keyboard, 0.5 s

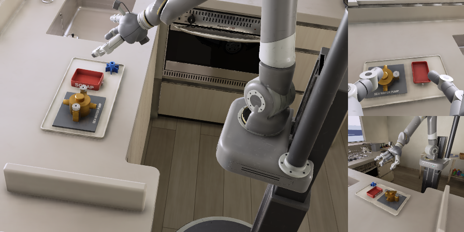R -137 890 1354, -72 67 19, 26 0 97, 88, tips 0 -57 176, 30 122 159, 0 54 178, -30 122 159. Camera 1150, 7 66 75, 99 -11 0

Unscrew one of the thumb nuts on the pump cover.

> a33 f12 s24 k2 e3 l3 index 0 1 -1 ring 0 1 -1
